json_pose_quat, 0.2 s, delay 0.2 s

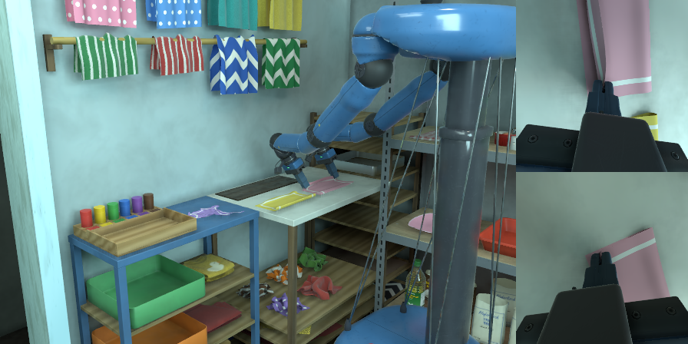R 592 -232 755, -32 -30 -90, -95 11 30, 2. L 573 -14 755, -33 -40 -86, -94 18 28, 2. Base. Camera -828 1476 1323, 73 -64 -24, -66 -75 -1
{"right": {"position": [0.592, -0.232, 0.755], "rotation": [0.225, 0.667, -0.710, -0.003], "gripper": 0.002}, "left": {"position": [0.573, -0.014, 0.755], "rotation": [0.265, 0.637, -0.722, 0.043], "gripper": 0.002}, "base": [0.000, 0.000, 0.000]}

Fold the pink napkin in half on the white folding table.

{"right": {"position": [0.597, -0.230, 0.758], "rotation": [0.240, 0.667, -0.706, -0.019], "gripper": 0.018}, "left": {"position": [0.579, -0.012, 0.756], "rotation": [0.280, 0.639, -0.716, 0.029], "gripper": 0.018}}
